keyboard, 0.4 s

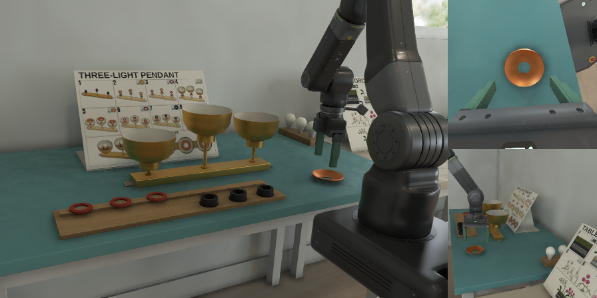R 316 349 1128, 0 100 -1, 15 0 -99, 101. Base. Camera 416, 2 29 96, 100 -6 0

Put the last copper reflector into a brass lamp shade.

> d11 f14 s2
